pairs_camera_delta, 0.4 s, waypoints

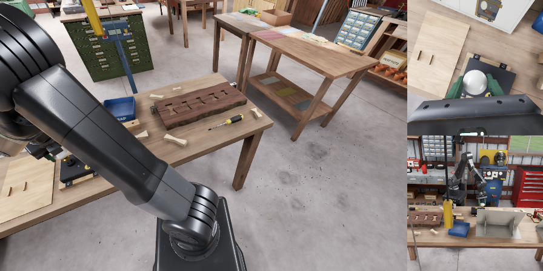R -553 71 672, -25 48 84, 62 -58 52, 52. Base. Camera 663, 0 -67 -74

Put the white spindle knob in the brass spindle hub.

position x=+1 y=+13 z=+15 grip=-10 | base forward=+0 left=+0 turn_left=+0.0
